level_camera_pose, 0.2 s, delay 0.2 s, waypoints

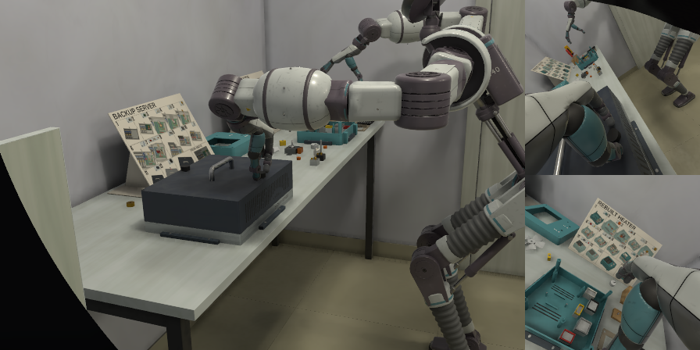R 338 312 2397, 0 100 0, -92 0 39, 119, tips 21 -28 143, 30 144 145, 6 145 145. L -17 407 1394, 2 100 5, -39 5 -92, 21, tips 20 -29 153, 22 -87 155, 9 -54 89. Base. Camera 1325, -1 29 96, 100 4 0
R584578849500600500408500539119t500500500i500500500m500500500 L496602599502600505461505408021t500500500i500500500m500500500 B500500500

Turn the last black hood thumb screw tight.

Rm500499501 L495585599502600505461505408019t502498500i500502500m499500503
